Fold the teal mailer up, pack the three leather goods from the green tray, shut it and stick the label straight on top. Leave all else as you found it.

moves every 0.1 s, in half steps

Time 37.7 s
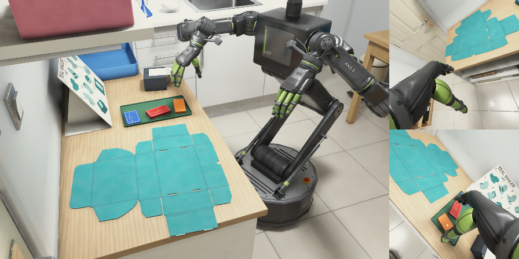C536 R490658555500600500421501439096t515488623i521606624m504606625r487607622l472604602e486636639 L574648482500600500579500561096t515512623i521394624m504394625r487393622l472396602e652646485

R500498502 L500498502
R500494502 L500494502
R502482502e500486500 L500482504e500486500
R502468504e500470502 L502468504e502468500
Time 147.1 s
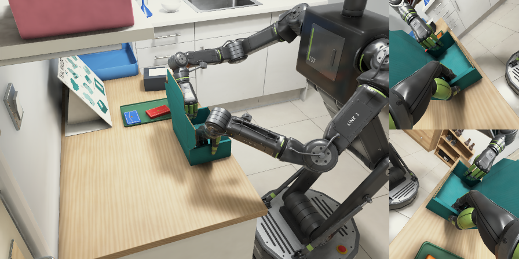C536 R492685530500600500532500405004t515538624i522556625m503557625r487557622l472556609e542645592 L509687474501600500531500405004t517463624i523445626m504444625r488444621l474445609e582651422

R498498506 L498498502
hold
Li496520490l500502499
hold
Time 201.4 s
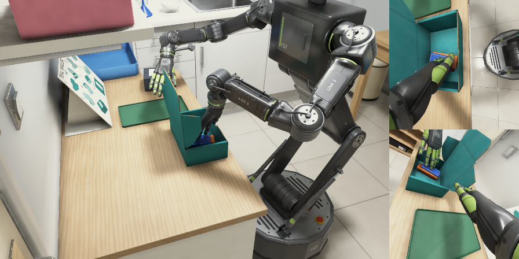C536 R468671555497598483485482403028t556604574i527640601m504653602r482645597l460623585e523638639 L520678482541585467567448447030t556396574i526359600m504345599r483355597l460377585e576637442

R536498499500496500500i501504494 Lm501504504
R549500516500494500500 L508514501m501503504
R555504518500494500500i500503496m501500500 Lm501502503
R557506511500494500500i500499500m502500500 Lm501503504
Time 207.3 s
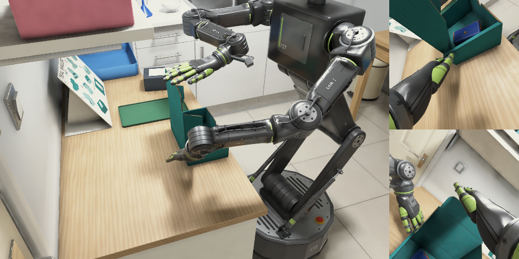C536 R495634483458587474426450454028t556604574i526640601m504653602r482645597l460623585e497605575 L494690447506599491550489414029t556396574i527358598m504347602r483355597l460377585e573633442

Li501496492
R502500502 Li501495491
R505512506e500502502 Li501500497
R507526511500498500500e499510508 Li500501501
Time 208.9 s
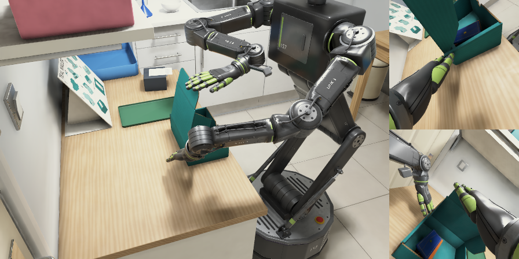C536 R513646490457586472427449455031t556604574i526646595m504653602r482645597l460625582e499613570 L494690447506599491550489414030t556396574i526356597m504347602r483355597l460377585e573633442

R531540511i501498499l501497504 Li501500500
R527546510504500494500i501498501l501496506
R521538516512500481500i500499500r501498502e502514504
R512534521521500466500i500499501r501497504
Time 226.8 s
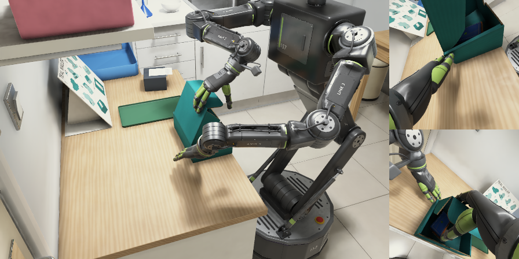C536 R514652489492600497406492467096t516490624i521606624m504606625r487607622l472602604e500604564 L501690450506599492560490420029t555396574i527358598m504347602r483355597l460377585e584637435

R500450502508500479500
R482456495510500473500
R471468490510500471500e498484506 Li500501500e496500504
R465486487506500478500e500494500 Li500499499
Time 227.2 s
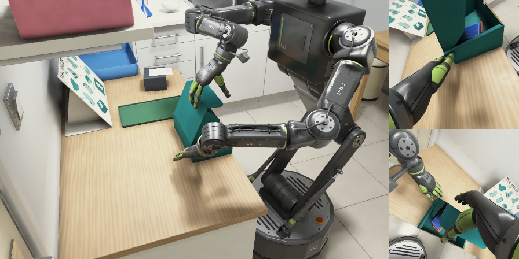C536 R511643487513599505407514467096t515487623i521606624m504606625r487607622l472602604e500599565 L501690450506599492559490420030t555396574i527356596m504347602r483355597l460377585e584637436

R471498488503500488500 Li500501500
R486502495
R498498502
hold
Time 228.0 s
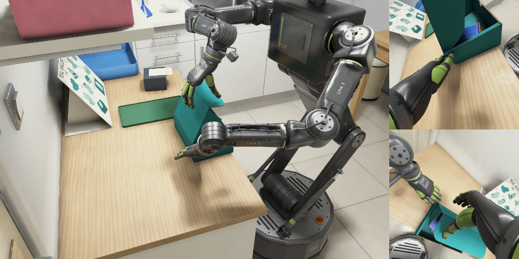C536 R505642485516598506407517467080t515499625i521592626m504596625r487596622l473592608e500599564 L501690451506600492555490417030t555396574i526356596m504347602r483355597l460377585e584637436

R513526507i500498499m500495500r500496500l500499501
R529540512498500502500i500499500m500495500r500496500
R537542517498500506500t500495499i500499500m500499500r500496500
R537548517497500508500t500502501i500495501m500495500e500518502
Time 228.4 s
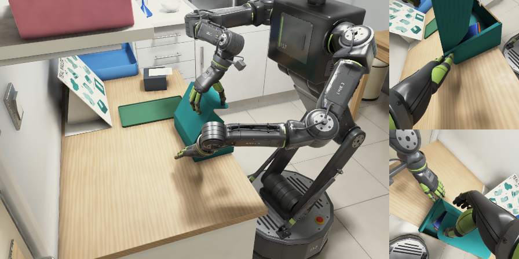C536 R512651487514599505407514466074t515501625i521589625m504591625r488591622l473590609e500604565 L501690451506600492555490417030t555396574i526356597m504347602r483355597l460377585e583637436

R531550513497500510500t500513501i500491500m500494500e502518496 L502498502
R517546507495500512500t501524499i500487499m500492499e502522498
R504540502495500514500t501518499i500488499r500491500l499494500e502522498 L502498502
R488528499495500514500t500493499i500509500m500504500r500500499l499499500e502520500
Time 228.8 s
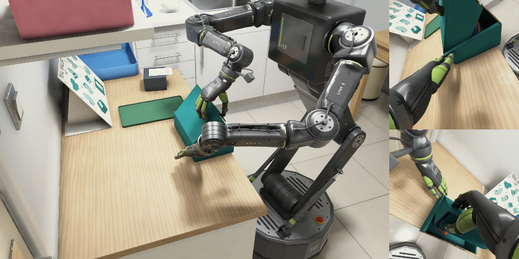C536 R514660488504600502406505466051t515514625i521577625m504583625r488585622l473586610e500608565 L502690451506600492555490417030t555396574i526356597m504347602r483355597l460377585e583637436

R478520496497500512500t500487499i500514501r500502500l500503499e502512498
R482512497497500508500t500488499i500513500l501503500
Rt500496499i500503500 Li501500500
Rl500501500
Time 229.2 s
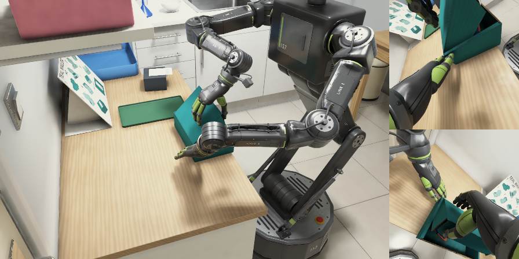C536 R511663487500600500406500466077t515498624i521591626m504589625r487590622l473590609e500609565 L501690451506600492555490417030t555396574i526356597m504347602r483355597l460377585e583637436

Rt500503500i500498500 Li501500500
Rt500504500
R500500504t500505500
R505512506500498502500t500505500 Li502500500
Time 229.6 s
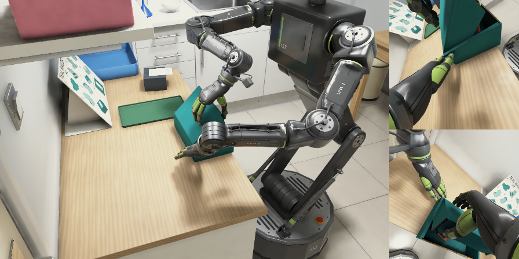C536 R512663487500600500406500466074t515500624i521589626m504589625r487590622l473591609e500609565 L502690451506600492555490417030t555396574i526356596m504347602r483355597l460377585e583637436

R511526509500498504500t499505500
R513532511495498514500t499505500
R515532511490498525500
R517530509490498527500 Li501500500
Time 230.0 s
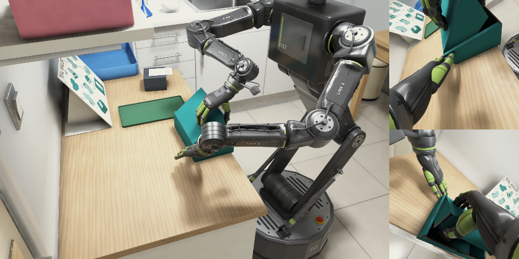C536 R514670489488599495407487465071t515503624i521590625m504589625r487590622l473591609e501613564 L501690451506600492555490417030t555396574i527356596m504347602r483355597l460377585e583637436

R517528509492500519500t499504501
R513526507505500490500m499500500e502510500
R511524507515500463500e495504516 Li501501500
R521518512513500467500t500505501i501499500e497508512
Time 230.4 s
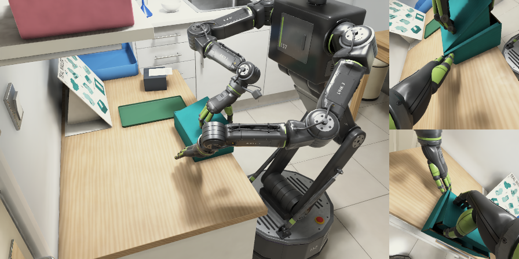C536 R518674490496600499407496464076t514501624i521591625m504593624r487590622l473591609e502616564 L502690451506599492556490417029t555396574i527357597m504347602r483355597l460377585e583637436

R535514517505500482500t500505500m500498501r500497500l500498500e502512502 L500498500i501501500
R545510520503500490500t501511501i500494501m500494501r500496500l500497501 L503496486
R545508520503500492500t501517499i499490500m500491500r500501500l499500500 L506496470i499500500
R529514512502500494500t500497500i499500500m500496500l499505499 L511494461i499500501
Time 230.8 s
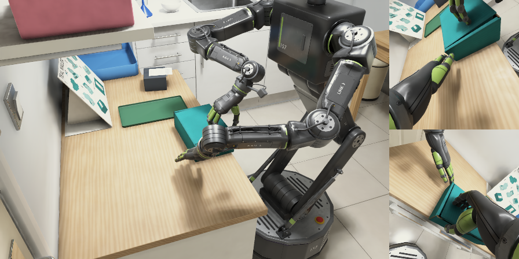C536 R526676493502600500407502464057t515515625i521586626m504588625r487588622l473587610e502618563 L502690447506599492555490417029t555396574i527357597m504347602r483355597l460377585e584637435

R514518505 L519490457504500502500
R504514502i501503500l500503499 L543478465511498507500i500499500
R502504504i501502500 L566466479519496512500e584504457
R502494504m500501501 L577458486523496516500
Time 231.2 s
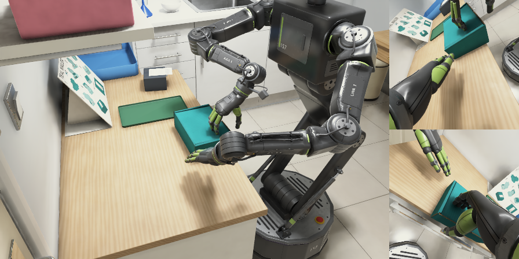C536 R527678494502600501407502464069t515505625i521589625m504589625r487590622l472592608e503620563 L513685440499600502557502418030t555396574i527356596m504347602r483355597l460377585e595637429

R502480502i501502500m500501501 L579458488523498516500i500500499
R500466500 L563466493519498512500i500499499
R500458502i500499500e496472496 L540476499513498507500i500501500
R500460504 L520488502i500501501
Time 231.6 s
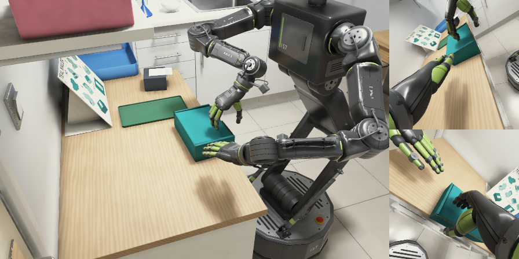C536 R527672493503600501407503464071t515505625i521590625m504590626r487590622l472592608e502616563 L524679439490599514557517420030t555396574i527356596m504347602r483355597l460377585e612637424

R500466504
R500480502
hold
R502498502
hold
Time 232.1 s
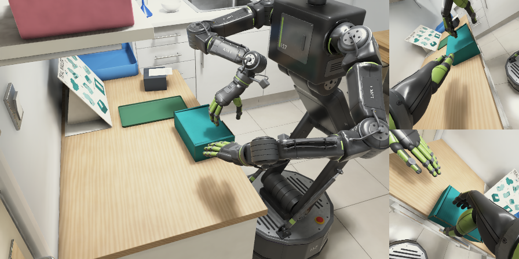C536 R526667494503600501407503464070t515505625i521589625m504590626r487590622l472592608e502614563 L524679439490599514557517420030t555396574i527357597m504347602r483355597l460377585e613637424

R502500506498500504500
R496506522492500521500
R493514540485498541500
R490524545480498551500
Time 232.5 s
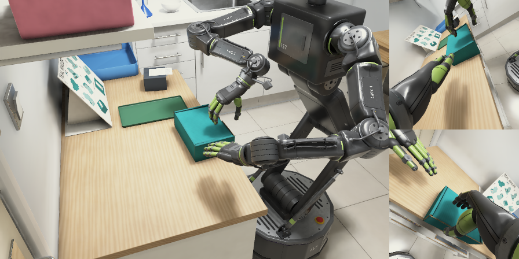C536 R525669497487599495408486464070t515505625i521589625m504590626r487590622l472592608e502615564 L524679439491599514557517420030t555396574i527357597m504347602r483355597l460377585e613637424

R488530545482498549500e507518493
R485534533487498537500e507514491
R480532518490498523500
R475520506
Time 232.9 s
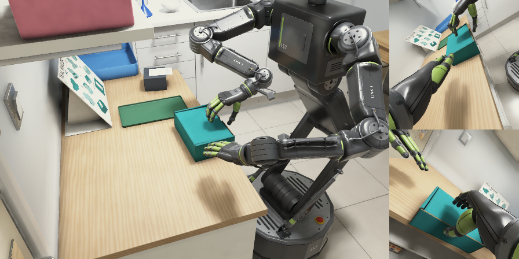C536 R520676504460590484416457466070t515504625i521589625m504590626r487590622l472592608e503618563 L525678439490599514557517420030t555396574i527357597m504347602r483355597l460377585e613637424

R470506496
R469498489
R469498489500500502500
R471498492
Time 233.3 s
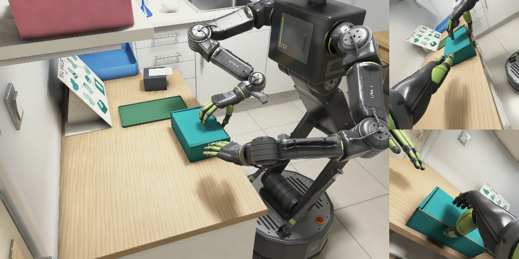C536 R514677502459590484417456466072t515503625i521589625m504590626r487590622l472592608e501617566 L524678439490599514557517420030t555396574i527357597m504347602r483355597l460377585e613637424

R476496494
R498490506t500502500e498488500
R516480519
R517460534
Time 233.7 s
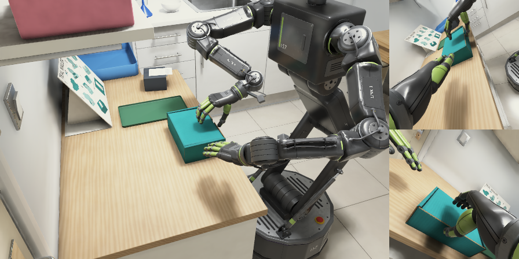C536 R512675502459590484417456466070t515504625i521589625m504590626r487590622l472592608e501615567 L524679439491599514557517420030t555396574i527357597m504347602r483355597l460377585e613637424

R506444545
R497446542e485464535
R495458532e488468529
R497476518e495482516
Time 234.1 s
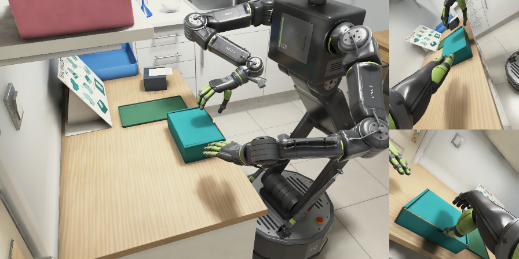C536 R512665511459590483417456466070t515505625i521589625m504590626r487590622l472592608e498608573 L524678439491599514557517420030t555396574i527357597m504347602r483355597l460377585e613637424

hold
hold
hold
hold
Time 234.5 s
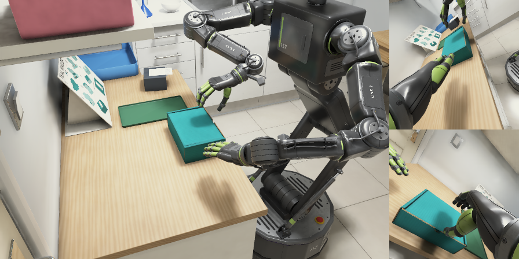C536 R512664511459590484417456466070t515505625i521589625m504590626r487590622l472592608e498607574 L524679439491599514557517420030t555396574i527357597m504347602r483355597l460377585e613637424

Re501530514
R502500502e504566530
R502500504500502498500e507578537
Re513574533
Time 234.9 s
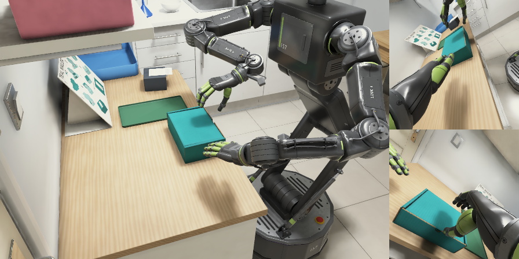C536 R512664511460590484416457466070t515505625i521589625m504590626r487590622l472592608e498619579 L524679439491599514557517420030t555396574i527357597m504347602r483355597l460377585e613637424

Re518572532
R502500502e522572528
Re526570526
R502500504e530568525
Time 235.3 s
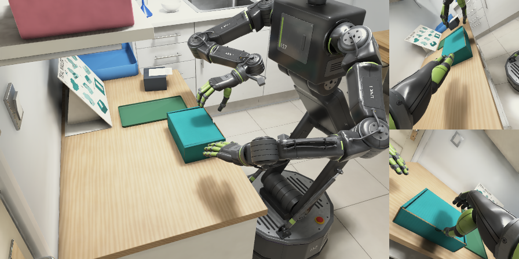C536 R512664511460590484416457467070t515505625i521589625m504590626r487590622l472592608e503634585 L524679439491599514557517420030t555396574i527357597m504347602r483355597l460377585e613637424

R502500504500498500500e536568525
Re541566519
R502500502e545564516
R502500502e537548509
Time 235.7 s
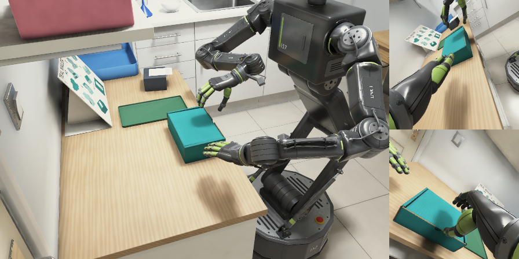C536 R512664511460590484417457466070t515505625i521589625m504590626r487590622l472592608e512649590 L524678439490599514557517420030t555396574i527357597m504347602r483355597l460377585e613637424

Re518522503
hold
hold
hold
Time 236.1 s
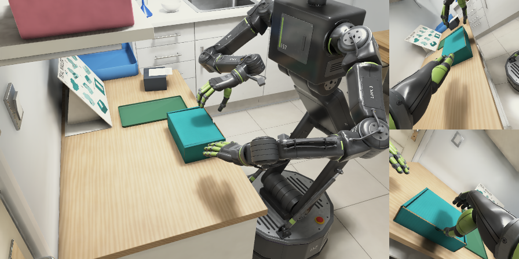C536 R512664511459590483417456466070t515505625i521589625m504590626r487590622l472592608e514652590 L524679439491599514557517420030t555396574i527357597m504347602r483355597l460377585e613637424

Re516516501
R502498502e540542505
R504500502e556554506
Re560554505
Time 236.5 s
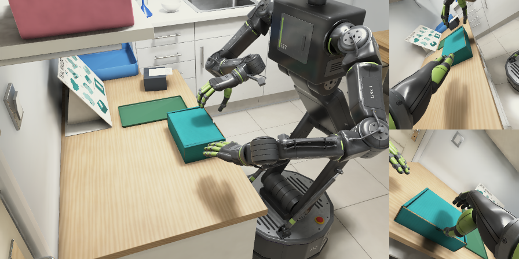C536 R512664511460590483417456466070t515505625i521589625m504590626r487590622l472592608e521660591 L525678439490599514557517420030t555396574i527357597m504347602r483355597l460377585e613637424

R502500502500500500500e564550501
Re568548499
Re573544496
R502500502e577542492
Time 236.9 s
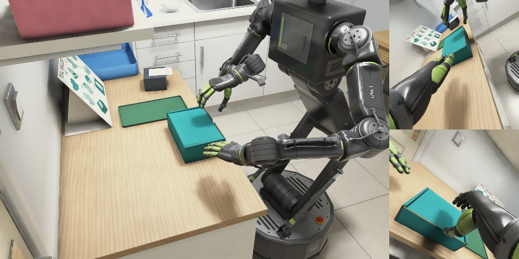C536 R512664511460590483416456467070t515505625i521589625m504590626r487590622l472592608e536670591 L524679439491599514557517420030t555396574i527357597m504347602r483355597l460377585e613637424

R504500502500500500500e579538488
R498500506t500506500i500493500m500493500r500494500l500494501e573528492
R480498520t500511500i500488500m500488500r500489500l500488501e535512513
R457500541500500502500t500511500i500488500m500488499r500489500l500488500
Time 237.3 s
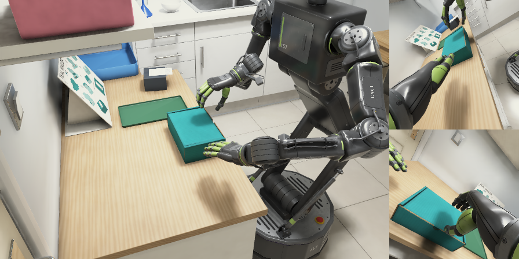C536 R509664513459590484417456467053t515512625i521580625m504580626r487581622l472582610e550676591 L525678439490599514557517420030t555396574i527357597m504347602r483355597l460377585e613637424

R427502564500502502500t500510500i500490500r500489500l500491500
R407502581498504502500t500503500i500495500m500494500r500495500l500496500 L500496504
R398502590498504502500t500503500i500497500m500496500r500496499l500497500e466468600
R398502592498504504500t500499500m500501500e468458602
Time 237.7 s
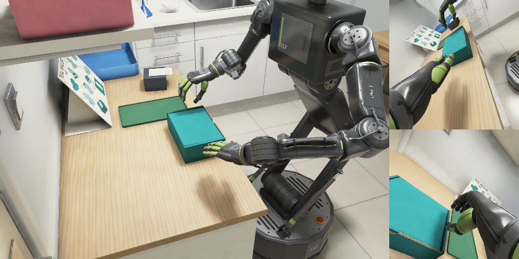C536 R491665528458589484416455468040t515518625i521573625m504573625r488574622l472576609e543671609 L524678439491599514557517420030t555396574i527357597m504347602r483355597l460377585e613637424

R400502594t500508498i500495499m500499499r500499500
R412502601498502504500t500501500i500499500m500499500
R442502618497502508500t500507499i500497500m500497500
R474502628495500512500t500499500i500502500m500501500
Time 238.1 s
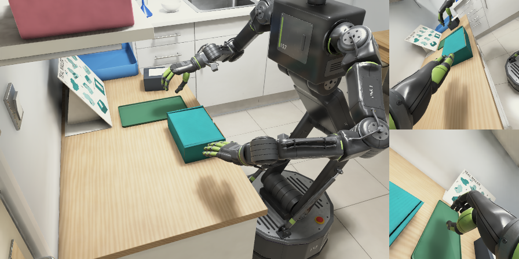C536 R472666554454587483418451470033t515524624i521570625m504572625r488573622l472575609e543660634 L524678439491599514557517420030t555396574i527357597m504347602r483355597l460377585e613637424

R498502620495496512500t500499500i500502500m500500501
R511502607495494510500m500500501
R516504602497494510500m500499500e595450568
R516506606497496510500e617476540
